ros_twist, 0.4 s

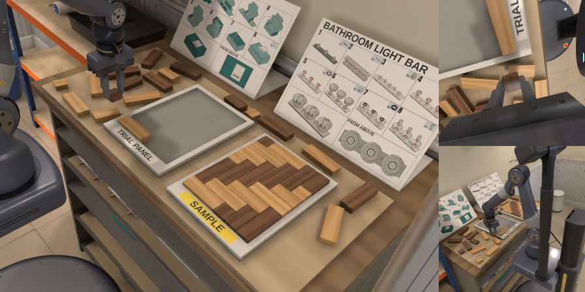R 398 63 88, -1 1 -100, -100 -2 1, 34. Base. Camera -100 -798 741, 56 51 -65, 72 -69 8

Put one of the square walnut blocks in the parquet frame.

twist: {linear: {x: -0.010, y: -0.241, z: -0.006}, angular: {x: 0.00, y: -0.01, z: -0.03}}
gripper: {position: 0.000}
cmd_vel: {linear: {x: 0.000, y: 0.000}, angular: {z: 0.000}}
